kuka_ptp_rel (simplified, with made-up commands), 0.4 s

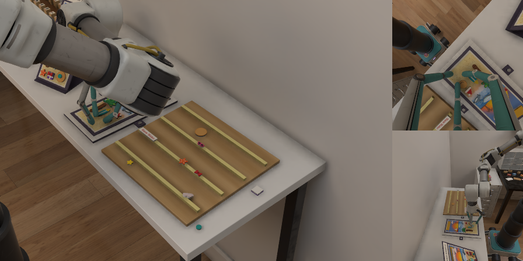R joints 50 8 -92 94 59 -85 70, 374 133 29, -15 4 -99, 94 30 -14, 26, tips 0 -20 200, 17 10 200, -17 10 200. Torso joints 531. Base. Camera -70 -912 925, 45 62 -65, 81 -59 0

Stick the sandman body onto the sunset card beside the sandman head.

PTP_REL {A1 0.90, A2 -0.15, A3 -2.34, A4 1.62, A5 -6.65, A6 -0.66, A7 3.40}
GRIP(26.5)
